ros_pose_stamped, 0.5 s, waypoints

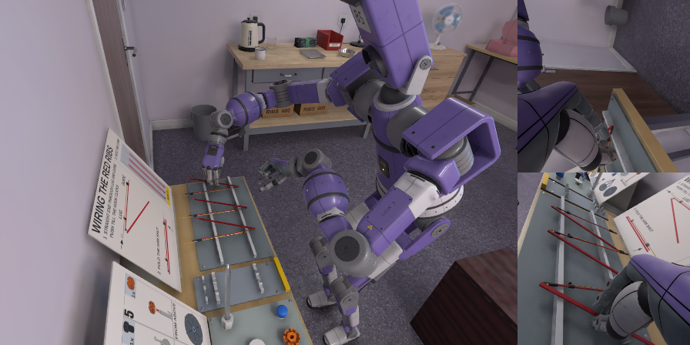R 541 -224 23, 2 7 -100, 49 87 7, 0, tips 15 38 124, 24 52 126, 7 54 125, -10 42 56. L 403 -120 67, 72 1 -69, -1 100 0, 5, tips 15 -33 124, 15 -61 126, 6 -44 74, -10 -40 66. Base. Camera 671 625 710, -26 -76 -60, -96 28 7
right_pose: {position: {x: 0.5414, y: -0.2239, z: 0.0231}, orientation: {x: 0.252, y: 0.967, z: 0.035, w: 0.000}}
right_gripper: {position: 0.0001}
right_thumb: {thumb_x: 0.0150, thumb_y: 0.0377, thumb_z: 0.1240}
right_index: {index_x: 0.0238, index_y: 0.0522, index_z: 0.1255}
right_middle: {middle_x: 0.0066, middle_y: 0.0535, middle_z: 0.1250}
right_ring: {ring_x: -0.0100, ring_y: 0.0423, ring_z: 0.0558}
left_pose: {position: {x: 0.4028, y: -0.1198, z: 0.0674}, orientation: {x: -0.002, y: 0.920, z: 0.003, w: 0.391}}
left_gripper: {position: 0.0047}
left_thumb: {thumb_x: 0.0149, thumb_y: -0.0327, thumb_z: 0.1244}
left_index: {index_x: 0.0154, index_y: -0.0611, index_z: 0.1257}
left_middle: {middle_x: 0.0064, middle_y: -0.0438, middle_z: 0.0742}
left_ring: {ring_x: -0.0098, ring_y: -0.0403, ring_z: 0.0659}
base: {forward: 0.0000, left: 0.0000, turn_left: 0.000}

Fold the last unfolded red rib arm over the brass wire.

right_pose: {position: {x: 0.5411, y: -0.2240, z: 0.0217}, orientation: {x: 0.252, y: 0.967, z: 0.034, w: -0.001}}
right_gripper: {position: 0.0076}
right_thumb: {thumb_x: 0.0148, thumb_y: 0.0338, thumb_z: 0.1243}
right_index: {index_x: 0.0239, index_y: 0.0565, index_z: 0.1258}
right_middle: {middle_x: 0.0067, middle_y: 0.0579, middle_z: 0.1253}
right_ring: {ring_x: -0.0100, ring_y: 0.0413, ring_z: 0.0558}
left_pose: {position: {x: 0.4029, y: -0.1198, z: 0.0674}, orientation: {x: -0.002, y: 0.920, z: 0.003, w: 0.391}}
left_gripper: {position: 0.0049}
left_index: {index_x: 0.0154, index_y: -0.0604, index_z: 0.1257}
left_middle: {middle_x: 0.0064, middle_y: -0.0437, middle_z: 0.0735}
left_ring: {ring_x: -0.0098, ring_y: -0.0404, ring_z: 0.0652}
